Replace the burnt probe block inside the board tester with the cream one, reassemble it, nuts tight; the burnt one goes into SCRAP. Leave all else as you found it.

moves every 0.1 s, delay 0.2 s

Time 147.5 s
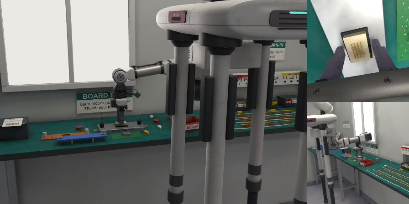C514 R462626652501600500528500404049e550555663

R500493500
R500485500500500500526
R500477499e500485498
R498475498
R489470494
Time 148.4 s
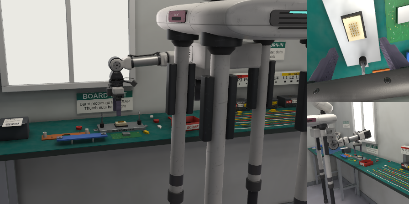C514 R456611649501600500528500404075e546547662

R449496474e446498488
R449497474500500501500e448502486
R449497474e449503483
R449497474e449502479
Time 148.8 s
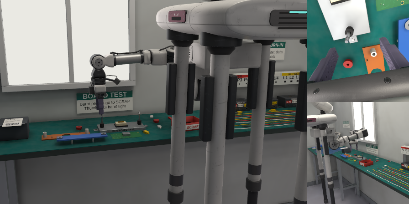C514 R439608640501600500528500404075e526546659

R449498474e451503476
R450498476e453502473
R454501477
R465510483
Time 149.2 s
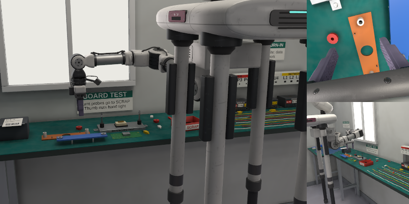C514 R416607629501600500528500404075e506547651

R478520489
R490522496
R496516498
R500508500
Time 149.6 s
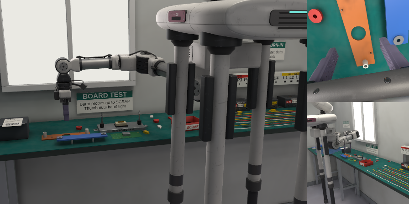C514 R403612623501600500528500404075e491550642

hold
R500500501
hold
hold
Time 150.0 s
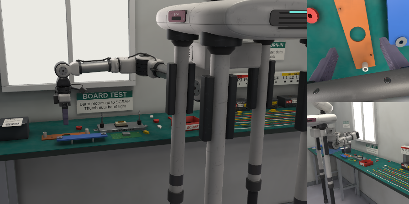C514 R403615622500600500528500404075e491553642

R500505500
R500512500
R500523500e501508501
R500529500
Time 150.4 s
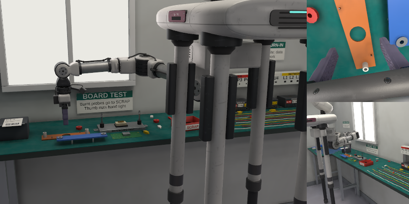C514 R403616622500600500528500404075e491553642

R500530500
R500525500
R500520500
R500514500
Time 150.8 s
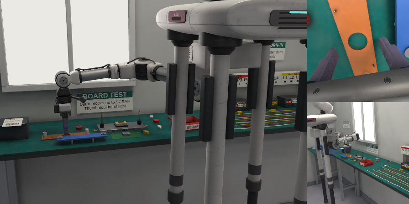C514 R403627622500600500528500404075e490558642

R500508500
hold
hold
R500500500500499500460
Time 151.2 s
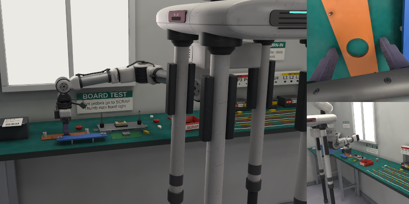C514 R403632622500600500528500404075e490561642

R500500500500499500460
R500500500500500500460
hold
R500500500500500500460
R500500500500500500460
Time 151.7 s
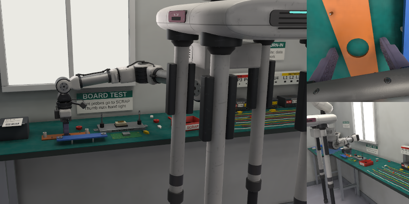C514 R403632622500600500528500404070e490561642

R500500500500500500490
R500500500500500500490
R500500500500500500490
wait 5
R500495500
R500489500e501491500
R501479501e503485501
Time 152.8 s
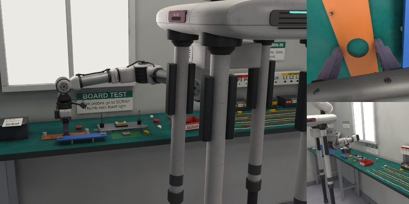C514 R403632622500600500528500404057e490561642

R503471501
R508461504
R515455507
R524456512e526476515
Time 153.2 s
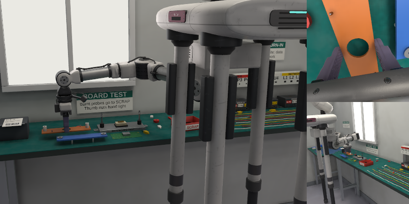C514 R403623623500600500528500404057e491557642

R533463516e532476518
R540474520e540480521
R545482522e544487522
R548490524e548493522
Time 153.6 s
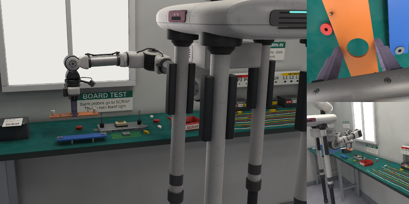C514 R414607628500600500528500404057e500548648

R549494525e550496520
R549497525e550497517
R549497524e550495513
R548497524e550496510
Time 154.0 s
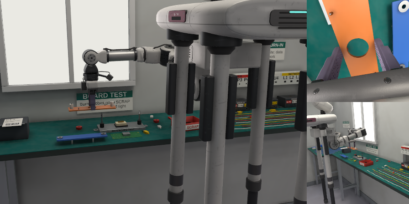C514 R431603636500600500528500404057e519544656

R547497524e548497507
R543500522e545500505
R537504518e538502503
R526512513e526506502
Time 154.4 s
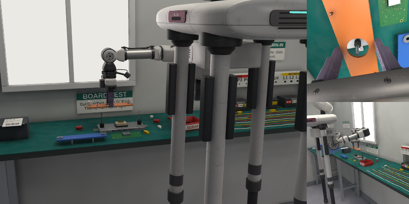C514 R452602647500600500528500404057e539543661

R515518508
R506519503
R502513501
R501506500
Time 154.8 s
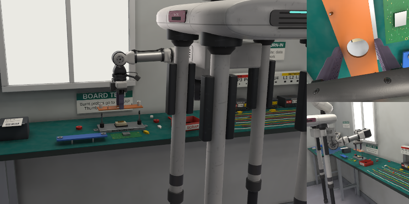C514 R462607651500600500528500404057e551545662

R500502500
hold
hold
hold
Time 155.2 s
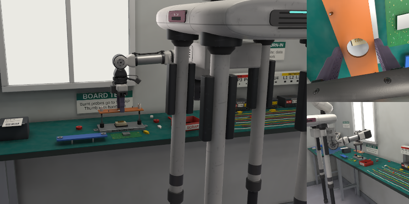C514 R462609651500600500528500404057e551547662

R500502500
R500506501
R500509501
R500509501
R500509500
R500509500
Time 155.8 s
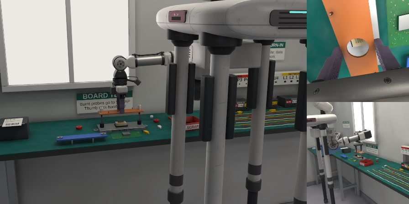C514 R462612652500600500528500404057e551548662

R500508500
R500505500
R500503500
hold
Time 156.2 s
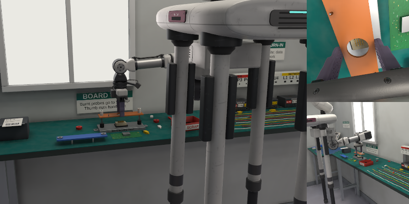C514 R462615652500600500528500404057e551550663

hold
hold
hold
R500498500500500502500e505498500
R500495499499500504500e507496499
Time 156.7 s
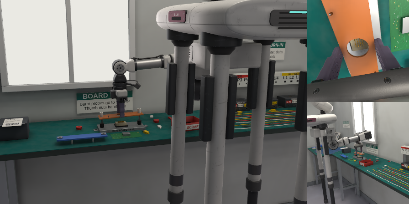C514 R462616652501600500528500404057e551550663

R500496499e508500500
R500500499e503502500
hold
R500501499
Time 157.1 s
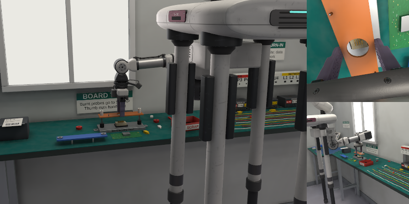C514 R462615651497600499528500404057e553550663

hold
hold
R500500501
R500500502
hold
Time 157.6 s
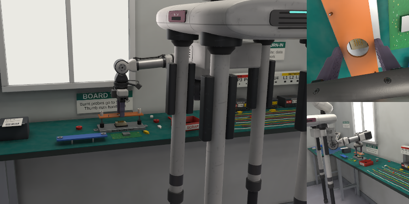C514 R462615651497600499528500404057e553550663

R500500501
hold
R501500500
R502500500
hold
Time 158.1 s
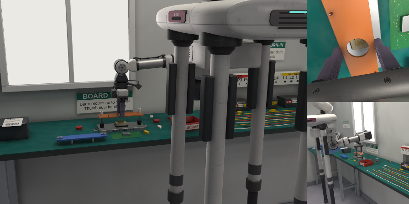C514 R462615652497600499528500404057e553550663

R500499499
R498499499
hold
hold
hold
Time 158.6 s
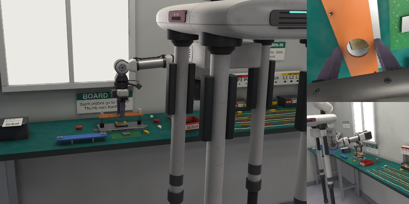C514 R462615652497600499528500404057e553550663

R501500500
R501501500
R501502500
R500502500
hold
